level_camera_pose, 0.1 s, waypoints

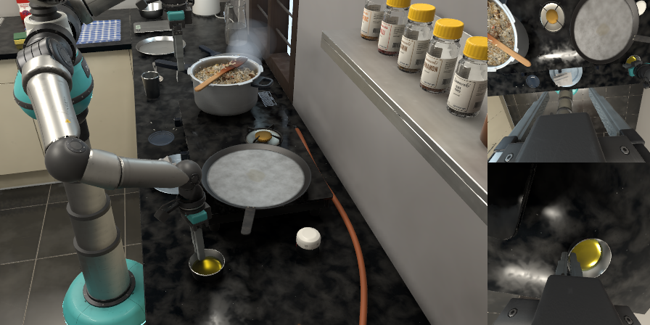R -116 876 847, 8 99 -14, 49 -16 -85, 4. L -177 501 1199, 0 100 0, 21 0 -98, 80. Camera 1807, 0 57 82, 100 1 0
R471719462508599486549484415004 L456625550500600500521500402080

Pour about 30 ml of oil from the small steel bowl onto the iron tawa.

R471719462508599486549484414000
